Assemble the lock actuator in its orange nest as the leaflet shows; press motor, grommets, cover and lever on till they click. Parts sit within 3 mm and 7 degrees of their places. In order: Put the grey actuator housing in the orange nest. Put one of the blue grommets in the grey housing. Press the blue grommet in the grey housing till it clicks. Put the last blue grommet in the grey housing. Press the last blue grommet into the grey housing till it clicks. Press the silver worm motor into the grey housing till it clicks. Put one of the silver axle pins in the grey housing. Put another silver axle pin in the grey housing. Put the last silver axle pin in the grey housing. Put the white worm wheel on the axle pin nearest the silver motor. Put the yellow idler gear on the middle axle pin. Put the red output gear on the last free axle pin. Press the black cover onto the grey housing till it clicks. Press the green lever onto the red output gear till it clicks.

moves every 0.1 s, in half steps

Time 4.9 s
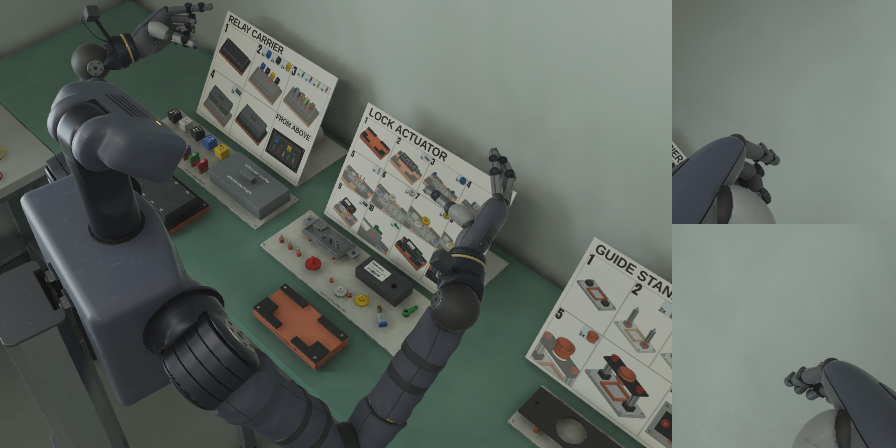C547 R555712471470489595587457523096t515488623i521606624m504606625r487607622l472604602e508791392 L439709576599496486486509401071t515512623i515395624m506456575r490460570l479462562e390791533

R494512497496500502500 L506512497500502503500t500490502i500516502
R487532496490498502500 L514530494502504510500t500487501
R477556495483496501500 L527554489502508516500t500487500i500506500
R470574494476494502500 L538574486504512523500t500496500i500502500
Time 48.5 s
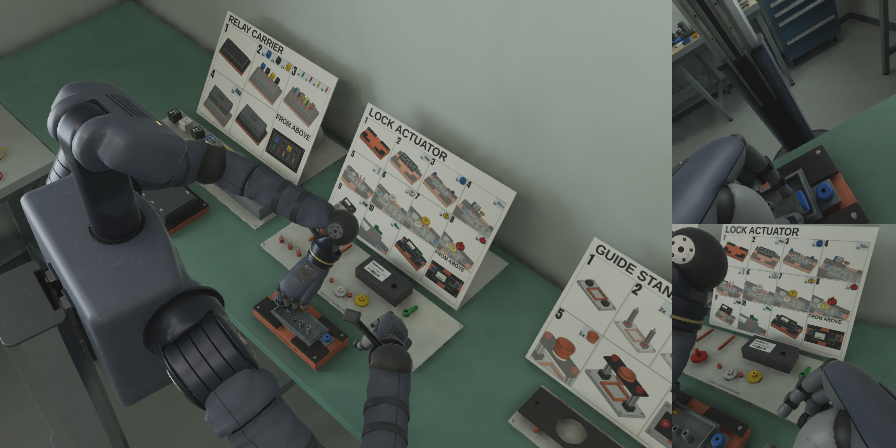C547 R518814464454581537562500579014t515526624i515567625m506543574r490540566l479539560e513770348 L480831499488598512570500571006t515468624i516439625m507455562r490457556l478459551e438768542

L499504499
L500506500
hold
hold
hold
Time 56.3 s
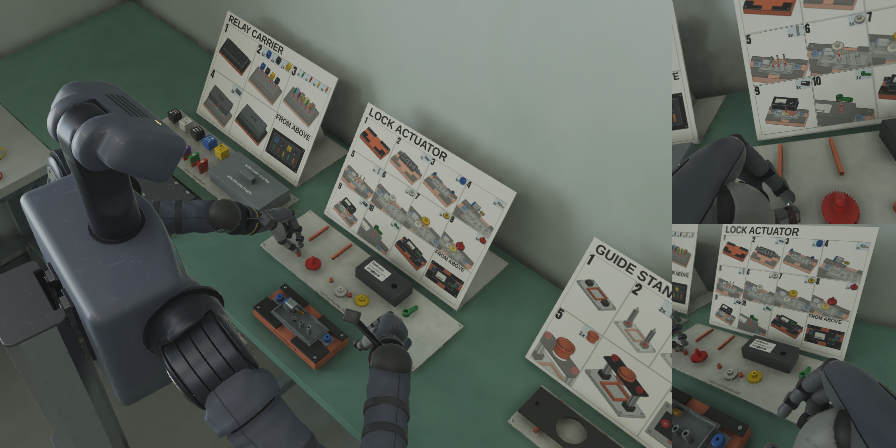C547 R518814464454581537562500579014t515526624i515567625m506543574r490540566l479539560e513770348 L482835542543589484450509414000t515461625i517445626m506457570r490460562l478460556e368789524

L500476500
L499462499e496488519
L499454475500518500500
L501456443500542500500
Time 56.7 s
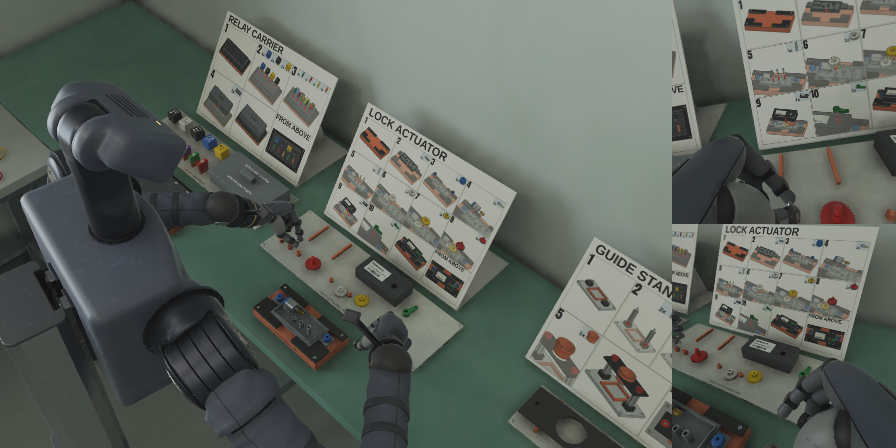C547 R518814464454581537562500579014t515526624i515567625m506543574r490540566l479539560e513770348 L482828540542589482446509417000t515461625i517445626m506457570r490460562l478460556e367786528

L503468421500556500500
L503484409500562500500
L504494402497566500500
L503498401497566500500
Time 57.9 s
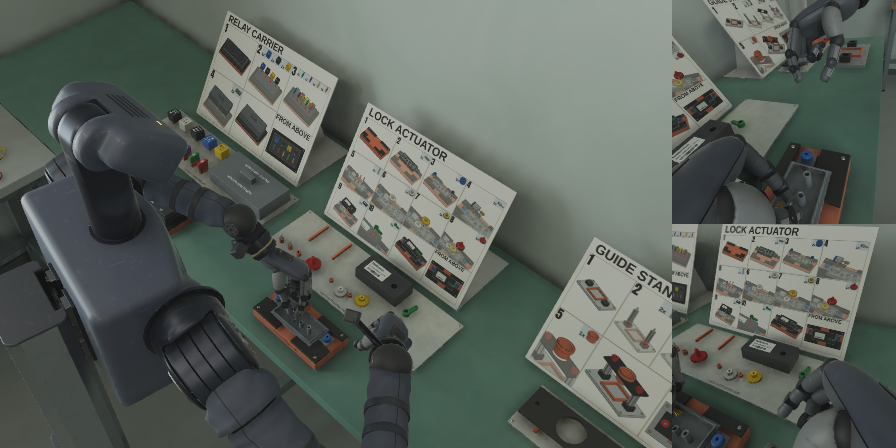C547 R518814464454581537562500578014t515526624i515567625m506543574r490540566l479539560e513770348 L482829492504589454401508507000t516461625i517445626m506457569r490459561l479460555e383775548

hold
L500500500
hold
L500500500501500501500
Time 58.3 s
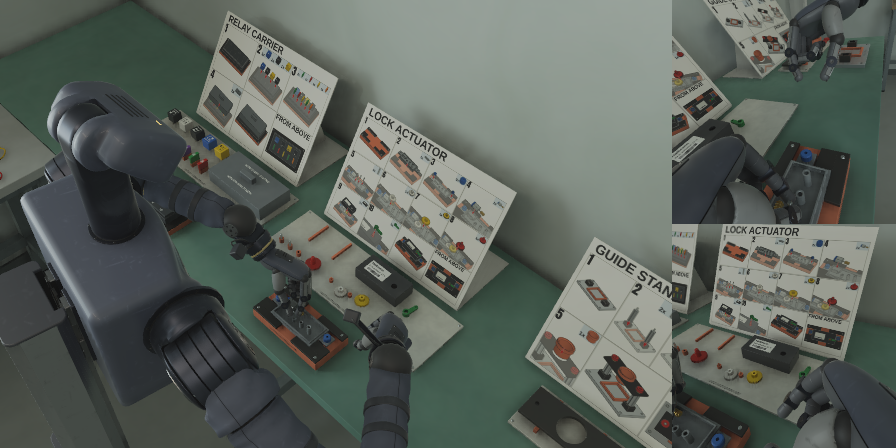C547 R518814464454581537562500578014t515526624i515567625m506543574r490540566l479539560e513770348 L482829492504588454401508507000t516461625i517445626m506457569r490459561l479460555e383775548

L497502500502500504500
L500502500
L500504500
L500506500
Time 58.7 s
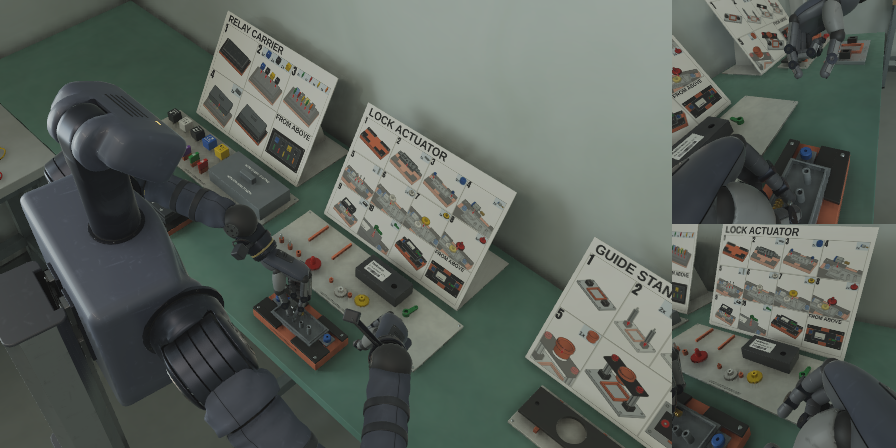C547 R518814464454581537562500578014t515526624i515567625m506543574r490540566l479539560e513770348 L481830492503589454400507507000t516461625i517445626m506457569r490459561l479460555e384775548

hold
L500504500
L500504500
hold
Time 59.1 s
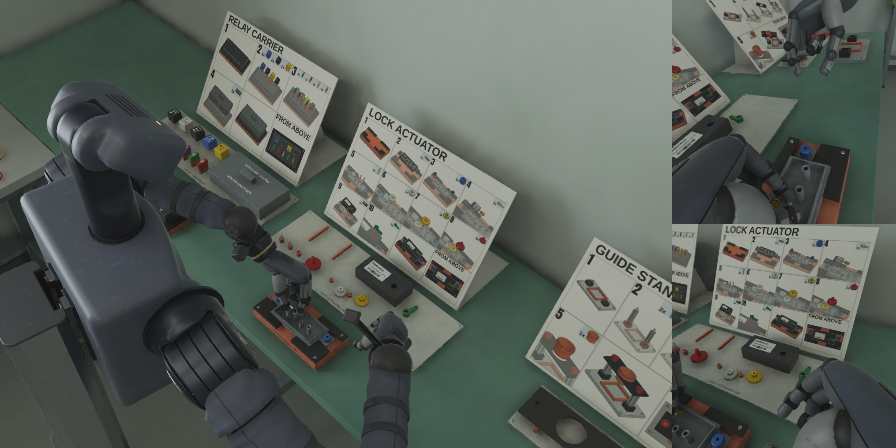C547 R518814464454581537562500578014t515526624i515567625m506543574r490540566l479539560e513770348 L481831492503589454400507507000t516461625i517445626m506457569r490459561l479460555e384775548

L500502500
hold
hold
Lt500496499i500503499
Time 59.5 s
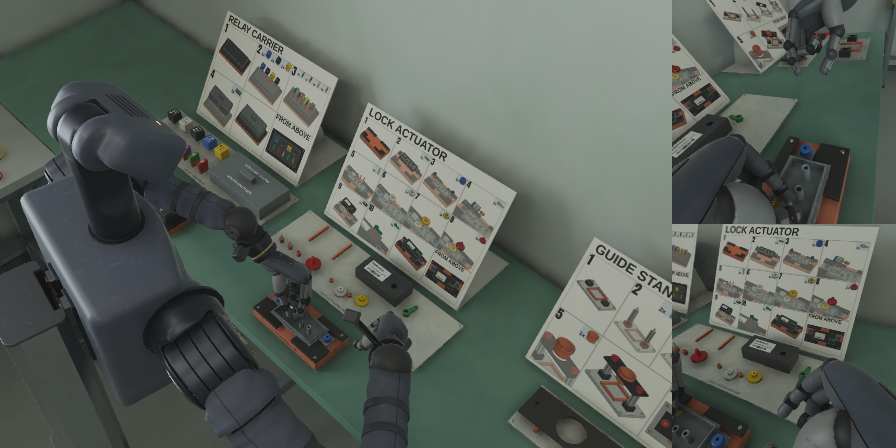C547 R518814464454581537562500578014t515526624i515567625m506543574r490540566l479539560e513770348 L481831492503589454400507507000t516461625i517445626m506457569r490459561l479460555e384776548

L500502500t500498500i500501500
Lt500501500i500499500
Lt500502500i500498500
Lt500503500i500497500
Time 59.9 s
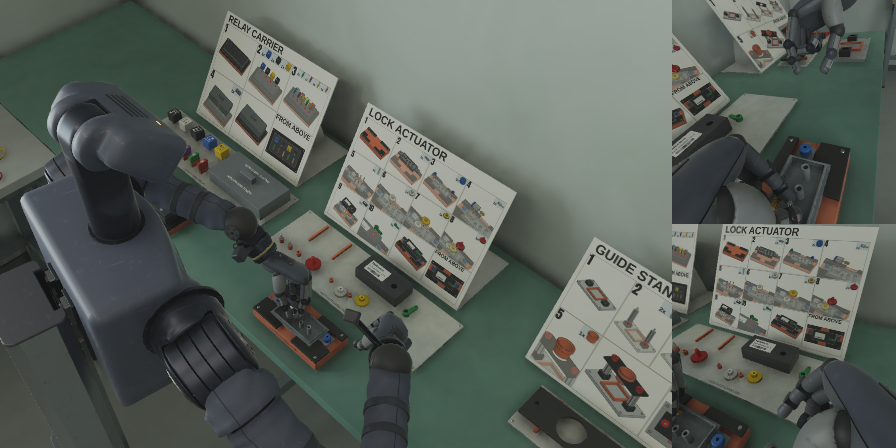C547 R518814464454581537562500578014t515526624i515567625m506543574r490540566l479539560e513770348 L481832492503589454400507507000t515462625i516444626m506457569r490459561l479460555e384776548

Lt501504500i500496500
Lt500506500i499495500m500500502r500500502l500500502
L500496500l500501502
L499480501m500501503l500501503
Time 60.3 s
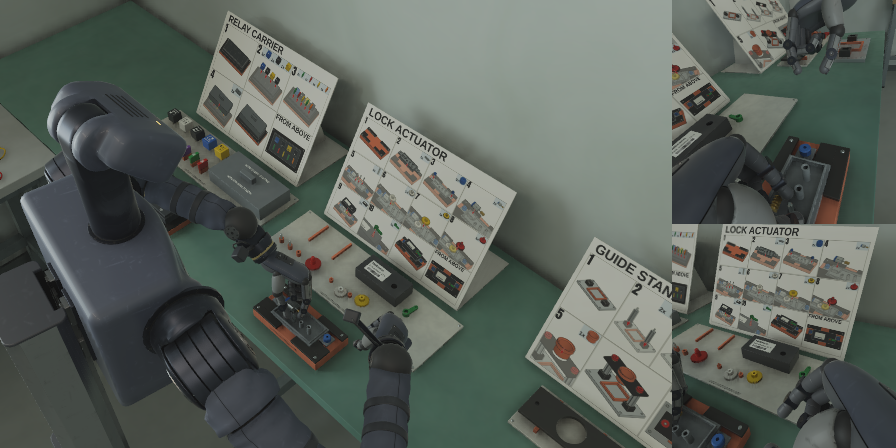C547 R518814464454581537562500578014t515526624i515567625m506543574r490540566l479539560e513770348 L481831492503589454400507507005t516468625i516439626m506457571r490459563l479460557e384776548

L499464510500498500500m500500502r500500502
L493464543500480500500m500500502l500500502
L485474574500458500500m500499502r500500502
L480490591500444500500l500500501
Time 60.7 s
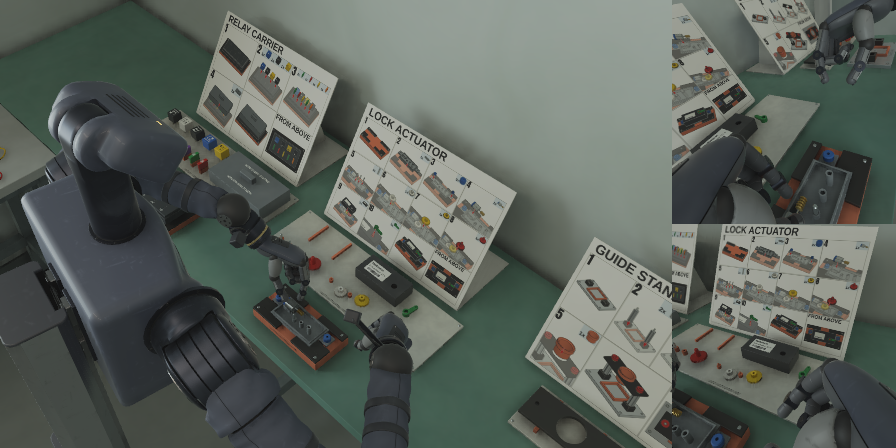C547 R518814464454581537562500579014t515526624i515567625m506543574r490540566l479539560e513770348 L481825498507589455400507496007t515469625i516438626m506457573r490459564l479461559e377772549

L480500597501436499500m500500501
L482504598501434499500
L482506598501432499500
L483508597501432499500
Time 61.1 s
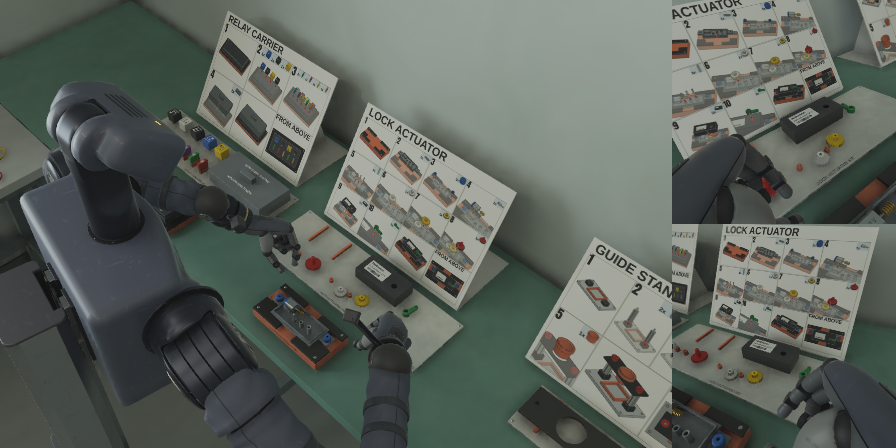C547 R518814464454581537562500579014t515526624i515567625m506543574r490540566l479539560e513770348 L477825523530589466416507446007t515469625i516438626m506457574r490459565l479461560e363773541

L483508597501432499500
L483508591501434499500e488546440
L484512581501442499500
L492520555501462501500
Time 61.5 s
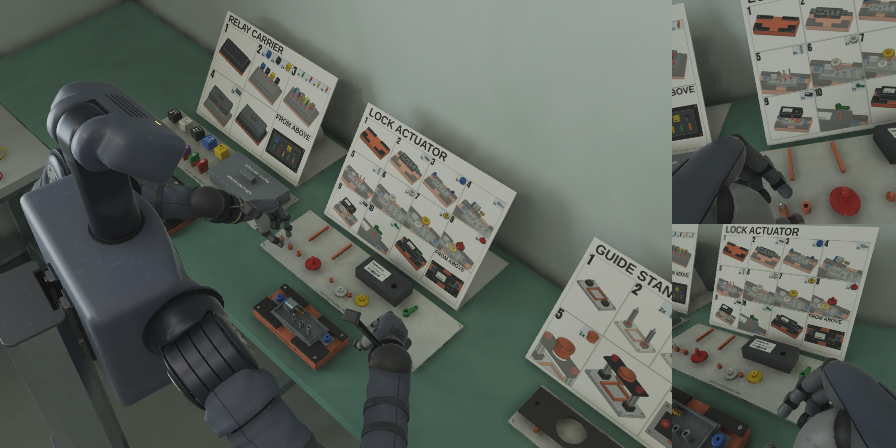C547 R518814464454581537562500579014t515526624i515567625m506543574r490540566l479539560e513770348 L474826541543588481446509416007t515469625i516438626m506457574r490459565l479461560e360782529

L497526530501484501500
hold
L499506501500498500500
hold
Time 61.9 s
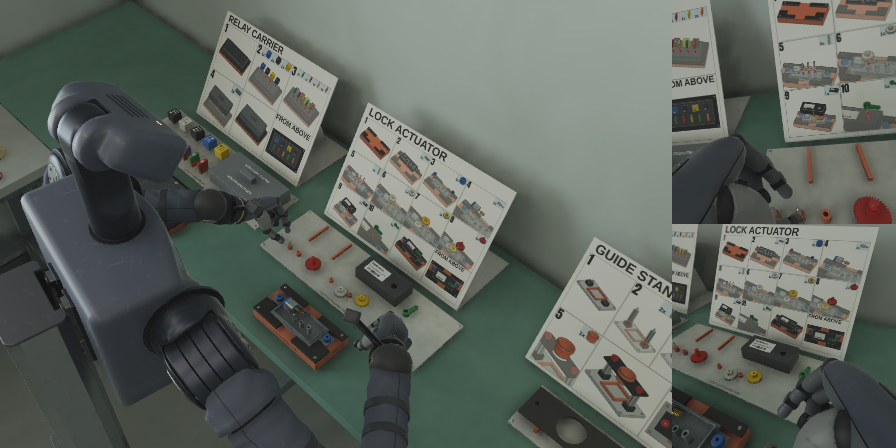C547 R518814464454581537562500578014t515526624i515567625m506543574r490540566l479539560e513770348 L474830547544589487456509411007t515469625i516438626m506457574r490459565l479461560e360784526

hold
L507508501
L514518505
L514526505
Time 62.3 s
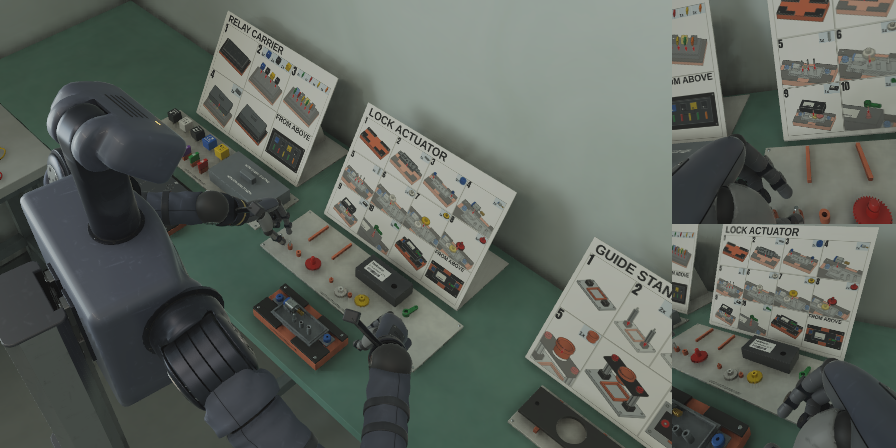C547 R518814464454581537562500579014t515526624i515567625m506543574r490540566l479539560e513770348 L474831547544589487457509410007t515469625i516438626m506457574r490459565l479461560e362786526

L511526502
L506522500
L501516501
L500510500
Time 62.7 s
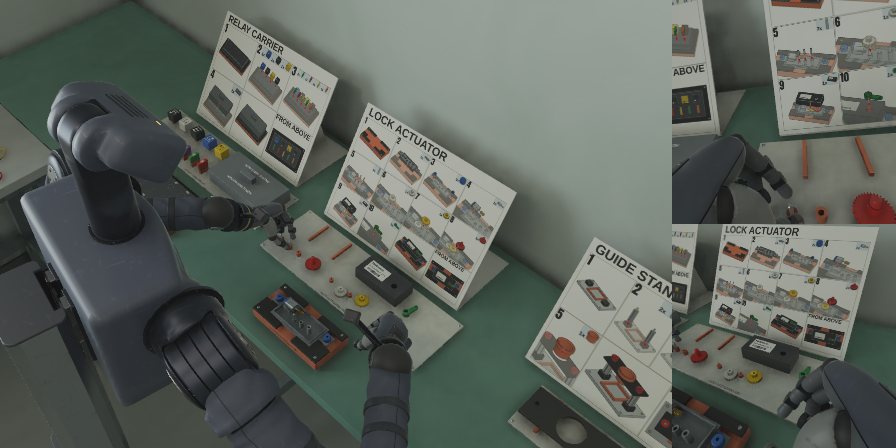C547 R518814464454581537562500578014t515526624i515567625m506543574r490540566l479539560e513770348 L476836548544589487457509410007t515469625i516438626m506457574r490459565l479461560e364788524

hold
hold
hold
Lt500493500i501506500
L499498501
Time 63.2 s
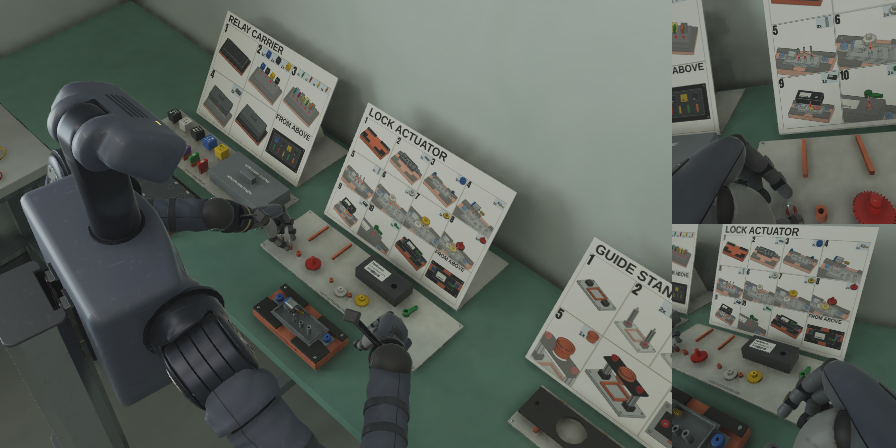C547 R518814464454581537562500578014t515526624i515567625m506543574r490540566l479539560e513770348 L477837548544589487457509410006t515469625i516438626m506457574r490459565l479461560e364788524

Lt500493499i501507499
Lt499494499i500507499
Lt499494500
L499496499t500496499i500503499m500500499
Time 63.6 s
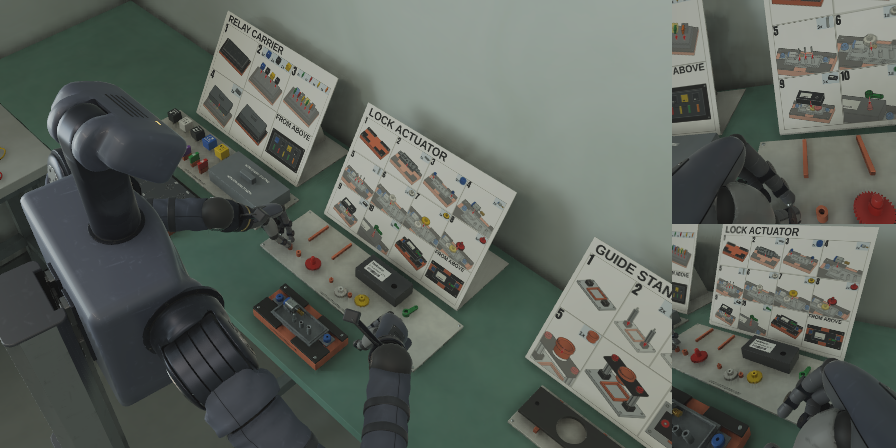C547 R518814464454581537562500578014t515526624i515567625m506543574r490540566l479539560e513770348 L476837548544589487457509410000t515462625i516445626m506457574r490459565l479461560e364788524

L499494499t501496498i501503498m500500497r500500498l500500498
L500492500r500500497
L501490501m500500497l501500497
L500488500m500500497r499500498
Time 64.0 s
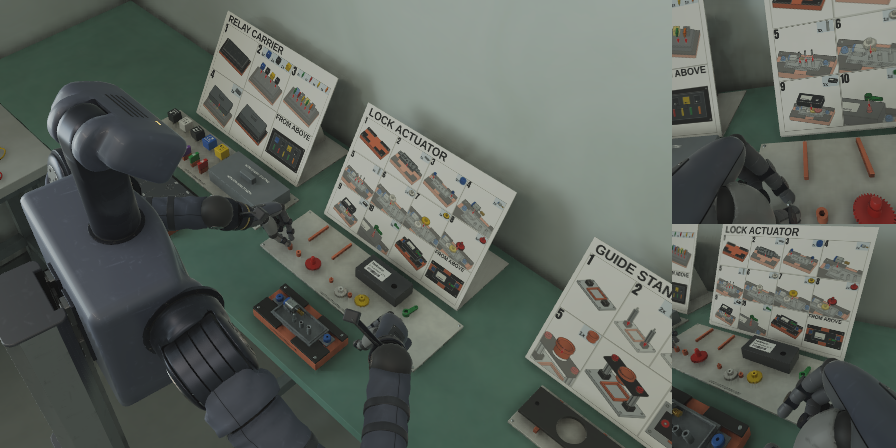C547 R518814464454581537562500578014t515526624i515567625m506543574r490540566l479539560e513770348 L476835548544589487457509410000t515462624i517445625m506456571r491459563l479461557e364787524

L501480496
L501470487
L506466464501508501500e497492509
L509472429501520501500e499494507
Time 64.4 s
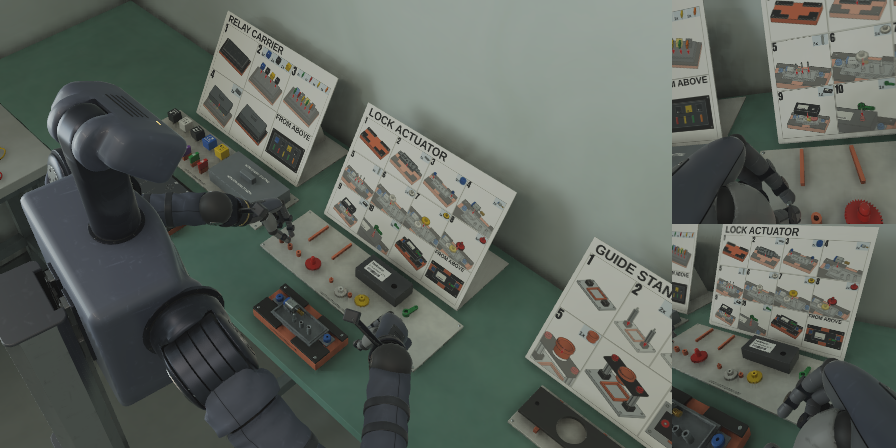C547 R518814464454581537562500578014t515526624i515567625m506543574r490540566l479539560e513770348 L477829544544589486455509411000t515462624i517445625m506456569r490459562l479461556e363786526

L514480406500528500500e500500503
L516488395499532499500e506504500
L518490396500536500500
L518490396500536500500
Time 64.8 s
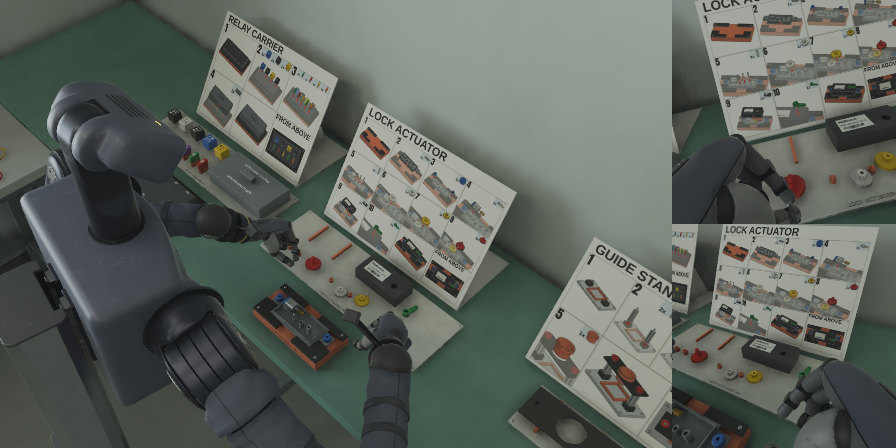C547 R518814464454581537562500579014t515526624i515567625m506543574r490540566l479539560e513770348 L480826522539589477435509424000t515462624i517445625m506456569r490459562l479461556e365787526

L518490396499536499500
L516490395497536500500
L517492398499534501500
L515496405500530500500
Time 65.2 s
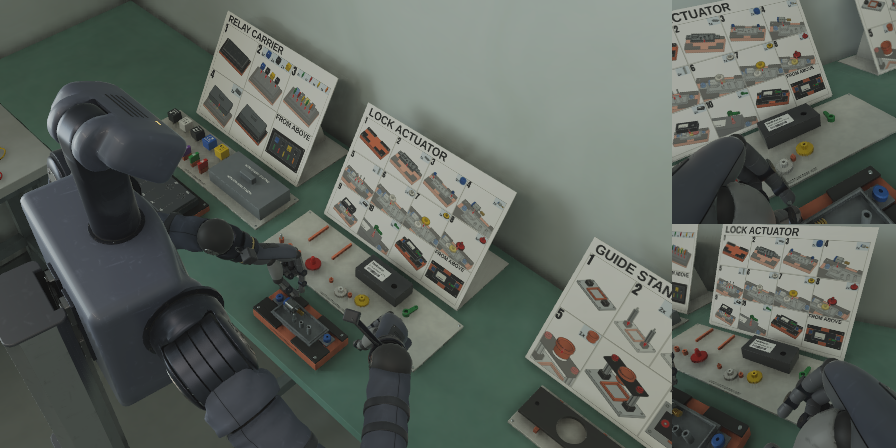C547 R518814464454581537562500578014t515526624i515567625m506543574r490540566l479539560e513770348 L483824499532589467418509444000t515462624i517445625m506456569r490459562l479461556e371790525

L512508426500522500500e527516489
L506522459e512510490
L502524483
hold
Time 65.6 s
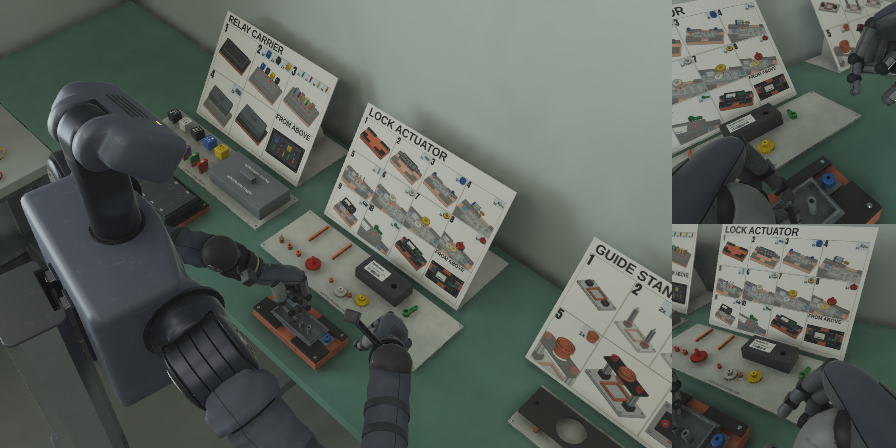C547 R518814464454581537562500578014t515526624i515567625m506543574r490540566l479539560e513770348 L485828488528589464413509452000t515462624i517445625m506456569r490459562l479461556e374793522

hold
hold
hold
L500500500500500503500
L500502500505500510500
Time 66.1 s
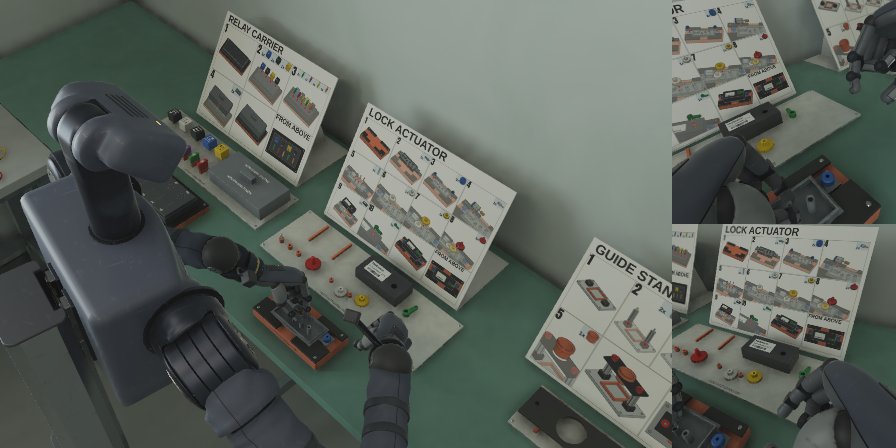C547 R518814464454581537562500578014t515526624i515567625m506543574r490540566l479539560e513770348 L485828488528589464413508452000t515462624i517445625m506456569r490459562l479461556e374793522

L501502499506500511500
L501502499
L499504499
L497506500
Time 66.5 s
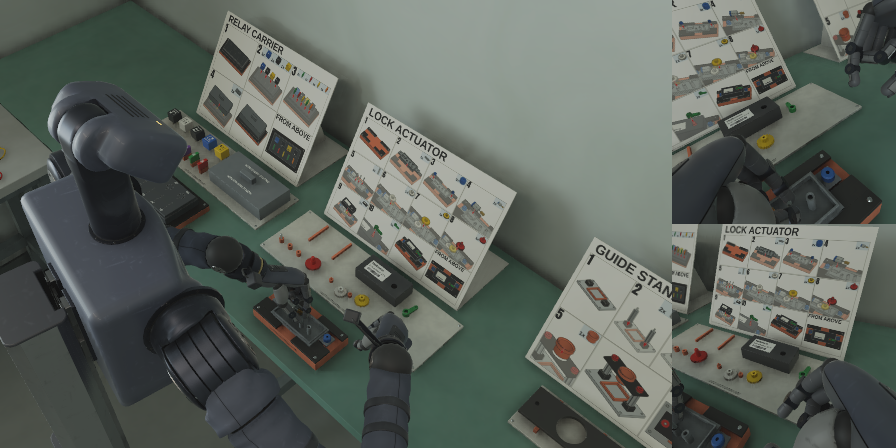C547 R518814464454581537562500578014t515526624i515567625m506543574r490540566l479539560e513770348 L485828488523591467412505452000t515462624i517445625m506456569r490459562l479461556e377794521

L499508501
L500508500
L500506500
hold
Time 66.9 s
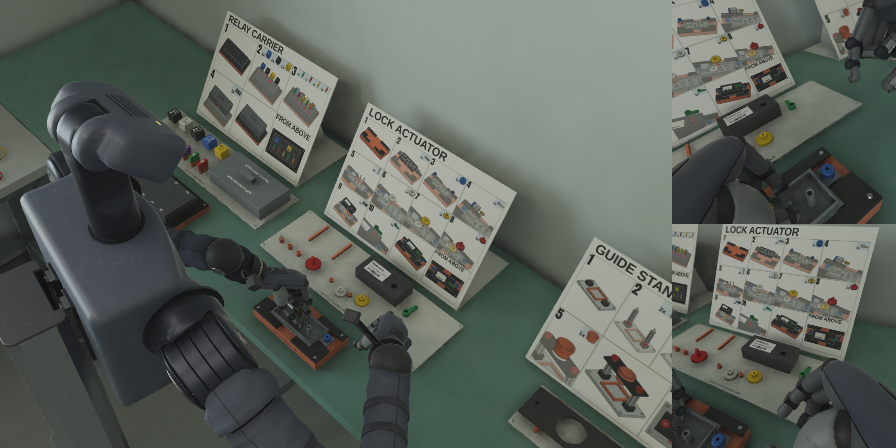C547 R518814464454581537562500578014t515526624i515567625m506543574r490540566l479539560e513770348 L485830488523591467412505452000t515462624i517445625m506456569r490459562l479461556e376794521

hold
hold
L500502500t501498500i500501500
Lt501500500i500501500
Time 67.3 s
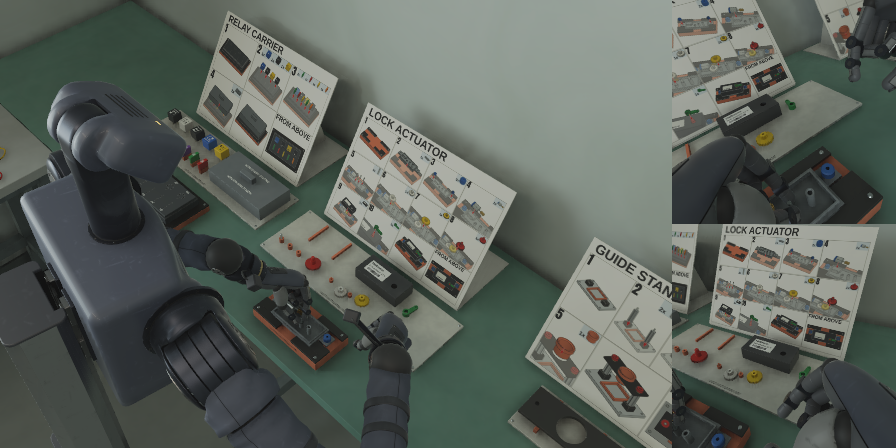C547 R518814464454581537562500578014t515526624i515567625m506543574r490540566l479539560e513770348 L485830488523591467412505452000t515462624i517445625m506456569r490459562l479461556e376794521

Lt500501500i500499500
Lt500503500i500497500
Lt500504500i500496500
Lt499505500i499495500m500500501r500500501l500500501
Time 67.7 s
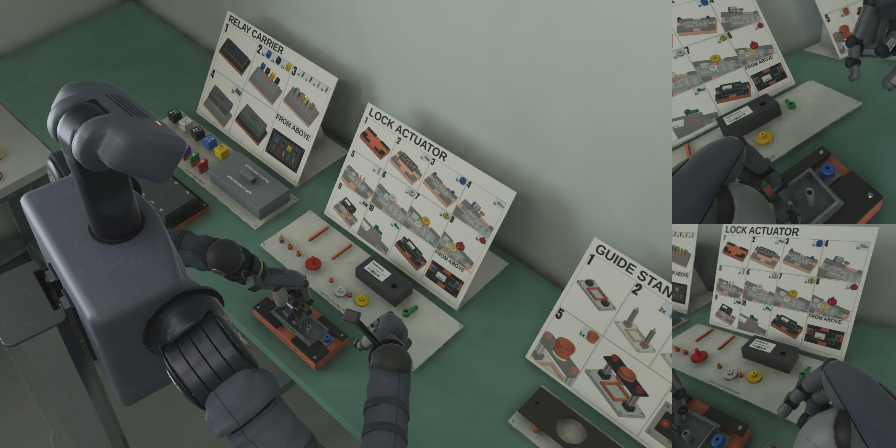C547 R518814464454581537562500578014t515526624i515567625m506543574r490540566l479539560e513770348 L485830488523591467412505452000t516464625i517443625m506456569r490459562l479461556e376794521

Lm500500502r500500502l500500502
L500498500i499497500m500500502
L499482501t500501500m500500502r500500502l500500502
L497464509m500500502r500500502
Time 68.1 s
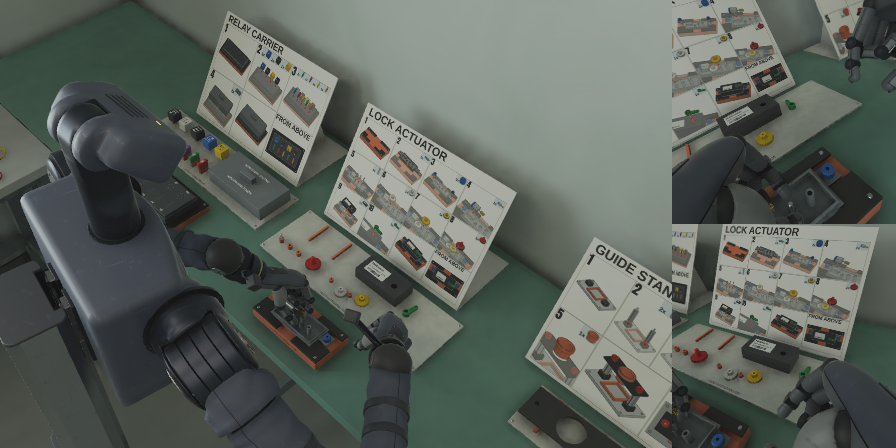C547 R518814464454581537562500578014t515526624i515567625m506543574r490540566l479539560e513770348 L485829488523591467412505452005t515468625i516438625m506456571r490460564l478461558e376794521

L489464541500492500500m500500502
L480474574499482499500m500500502r500500501
L473490590500474497500e456468527
L473502596500470497500
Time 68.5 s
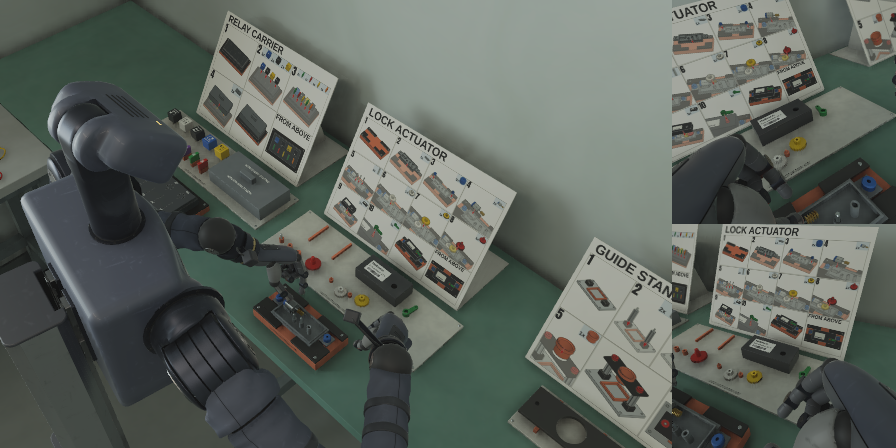C547 R518814464454581537562500579014t515526624i515567625m506543574r490540566l479539560e513770348 L482823499527591469417505444006t515468625i516438625m506457574r490460565l478461559e371789527

L475506597498468496500
L473506596500466497500
L472506597500466497500
L472506597500466497500
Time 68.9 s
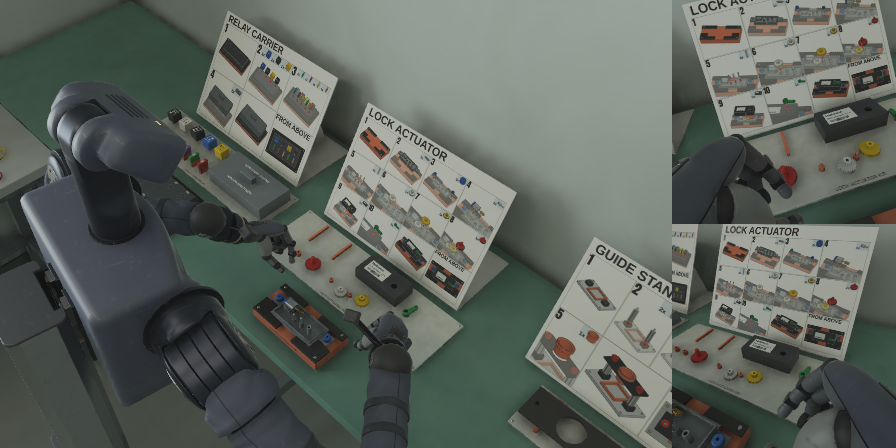C547 R518814464454581537562500579014t515526624i515567625m506543574r490540566l479539560e513770348 L476825523537590477436507424006t515468625i516438625m506456574r490460566l478461559e362784528

L473506596500466497500e476486499
L473508596501468496500e483488498
L476510590501470496500e487496493
L478512579501472499500e494502492
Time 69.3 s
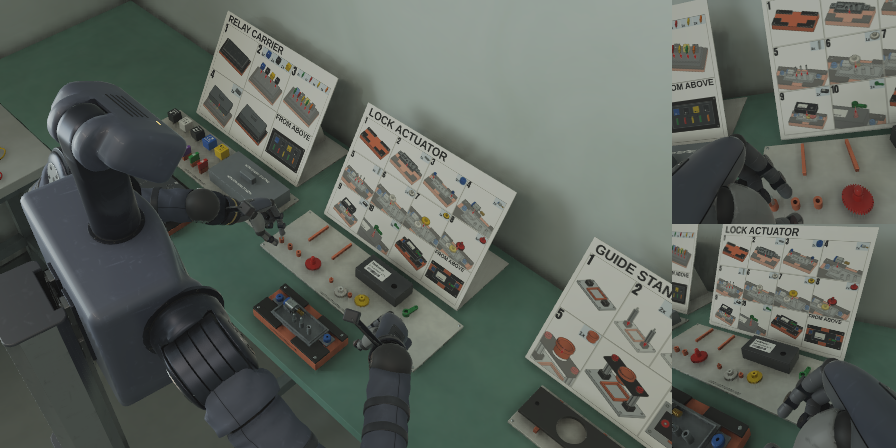C547 R518814464454581537562500578014t515526624i515567625m506543574r490540566l479539560e513770348 L471826542543589485453508412006t515468625i516438625m506456574r490460566l478461559e357781527

L486518553501482499500
L494522527
L498514511
hold
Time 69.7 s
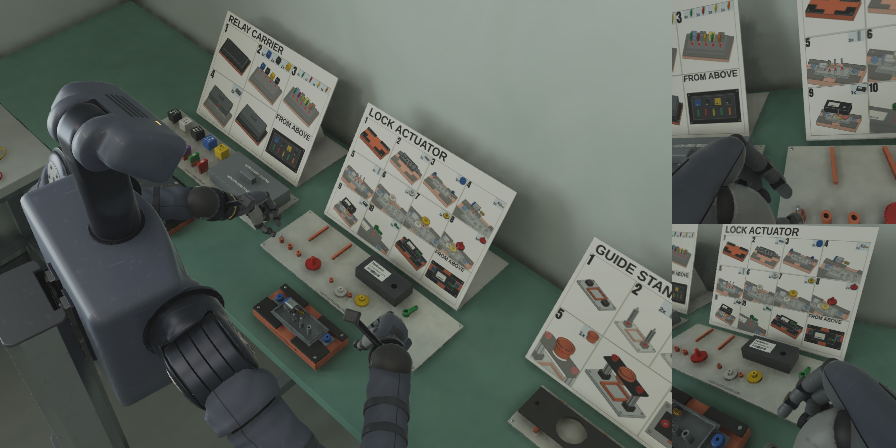C547 R518814464454581537562500578014t515526624i515567625m506543574r490540566l479539560e513770348 L468830552546588490463509407006t515468625i516438625m506456574r490460566l478461559e357782526

hold
hold
L507510501
L514518502
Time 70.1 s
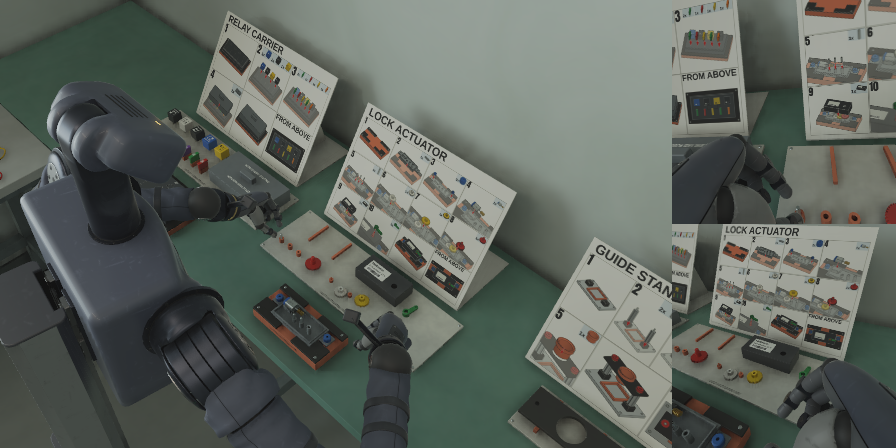C547 R518814464454581537562500578014t515526624i515567625m506543574r490540566l479539560e513770348 L469831553545589490463509407006t515468625i516438625m506456574r490460566l478461559e358783526

L514524505
L510526504501498501500
L504522501
L500516500
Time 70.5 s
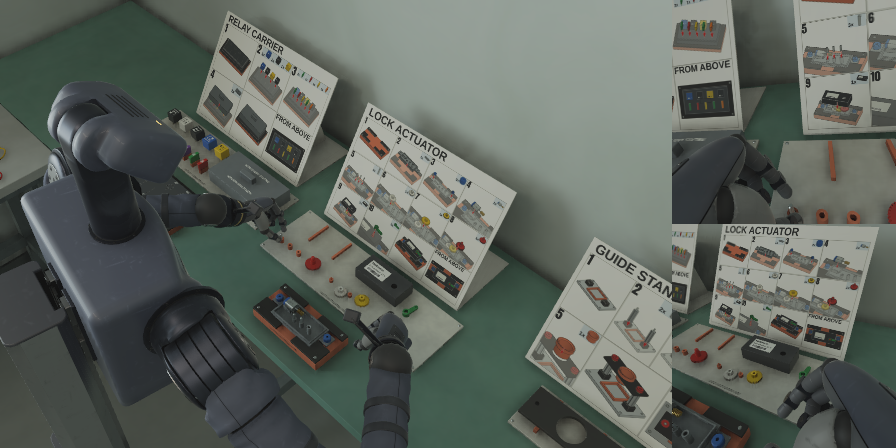C547 R518814464454581537562500578014t515526624i515567625m506543574r490540566l479539560e513770348 L471836553545589491464509407006t515468625i516438625m506456574r490460566l478461559e361786524

L500508500
hold
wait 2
Lt500494500i500505500
hold
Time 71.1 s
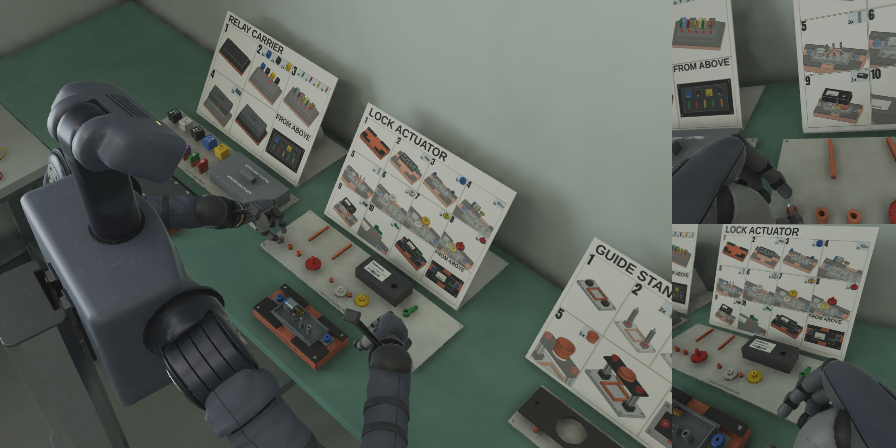C547 R518814464454581537562500579014t515526624i515567625m506543574r490540566l479539560e513770348 L471837553545589491464509407004t515467625i516439625m506456574r490460566l478461559e361786523

Lt500494500i500505500
Lt500495500i501505500
Lt500495500i501505500
Lt500498500
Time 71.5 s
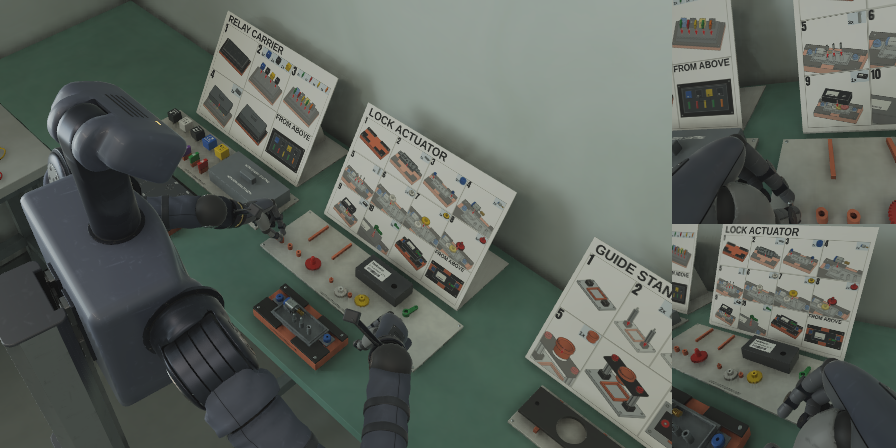C547 R518814464454581537562500578014t515526624i515567625m506543574r490540566l479539560e513770348 L471837553545589491464509407000t515461625i516444626m506456574r490460566l478461559e361786523

Lt500495498i500505498m500500499r500500499l501500499
Lm500500497r500500498l501500498
L500500500i501503499r500500497l501500497
L500496500m500500497
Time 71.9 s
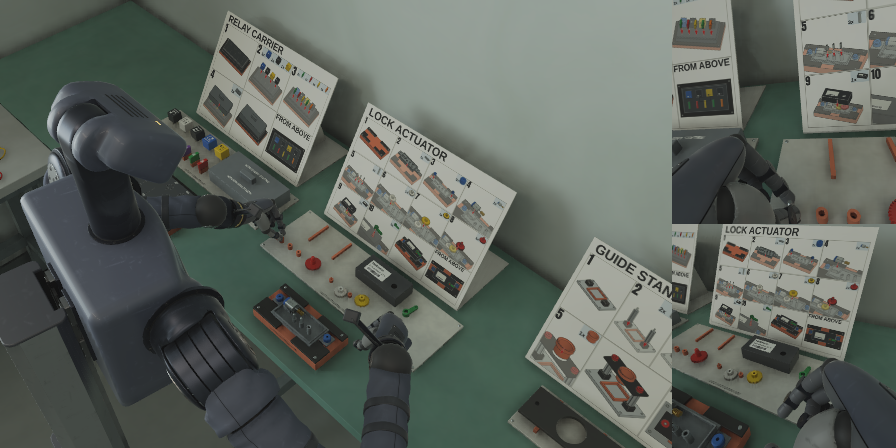C547 R518814464454581537562500578014t515526624i515567625m506543574r490540566l479539560e513770348 L471837553545589491464509407000t515461625i516445626m506456572r490460564l479461558e361786523

L500492500
L500492500i500504498m500500498r500499499l500499499
L500490500
L500488500
